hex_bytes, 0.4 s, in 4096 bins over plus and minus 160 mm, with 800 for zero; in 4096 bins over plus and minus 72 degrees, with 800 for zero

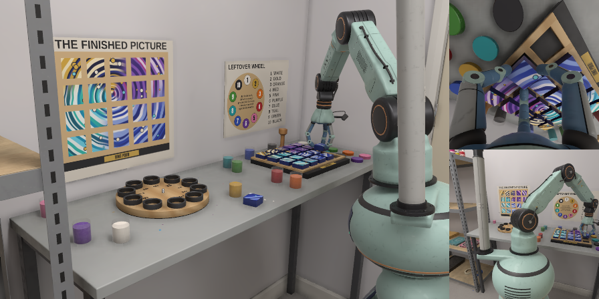R 403 384 1599, 0 100 -1, -50 -1 -87, 49, tips 0 -32 146, 28 16 146, -28 16 146. Base. Camera 1297, 1 25 97, 100 -2 0

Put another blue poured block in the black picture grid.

800812892800800800C548008607DD7807C57CE8877BA7CD800800800
